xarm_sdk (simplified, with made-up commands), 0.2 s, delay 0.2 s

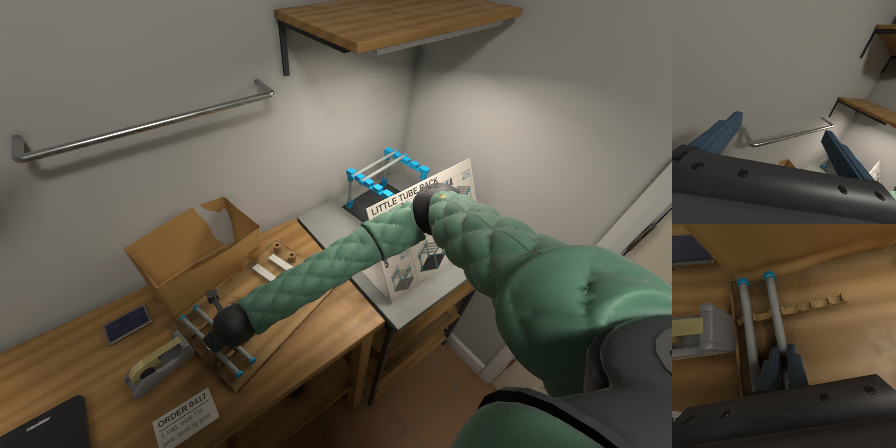R 598 109 26, 46 27 -84, 50 -86 0, 11. L 620 333 679, 91 -40 -7, -39 -92 6, 110. Base. Head -22 45. Camera 137 -25 812, 65 -27 -71, -37 -93 1
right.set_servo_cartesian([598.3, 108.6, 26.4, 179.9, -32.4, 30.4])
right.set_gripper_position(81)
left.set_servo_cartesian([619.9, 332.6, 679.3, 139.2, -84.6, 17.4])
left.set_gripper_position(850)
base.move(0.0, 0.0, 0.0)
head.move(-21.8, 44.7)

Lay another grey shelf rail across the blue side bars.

right.set_servo_cartesian([583.0, 95.2, 61.0, 180.0, -32.5, 30.4])
right.set_gripper_position(0)
left.set_servo_cartesian([619.9, 332.7, 679.3, 139.5, -84.7, 17.1])
base.move(0.1, -0.1, 0.0)
head.move(-21.7, 44.7)
